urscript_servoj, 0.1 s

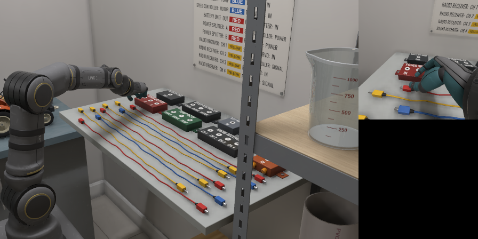R joints -6 3 21 103 -8 17 60, 527 258 49, 23 62 -75, 96 -25 9, 10, tips 13 24 105, 13 55 105, 5 37 62. Torso joints 323. Base. Camera -134 -864 511, 56 73 -39, 80 -61 0
servoj([-0.1059, 0.0571, 0.3613, 1.7912, -0.1386, 0.3025, 1.0386])
rq_move(224)
set_thumb([0.013, 0.024, 0.105])
set_index([0.013, 0.055, 0.105])
set_middle([0.005, 0.037, 0.062])
set_torso([0.323])
set_base([0.000, 0.000, 0.0000])

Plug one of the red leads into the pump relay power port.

servoj([-0.1479, 0.0752, 0.3346, 1.8800, -0.2461, 0.1579, 1.1969])
set_index([0.012, 0.056, 0.105])
set_middle([0.005, 0.036, 0.062])
set_base([0.000, 0.000, -0.0003])
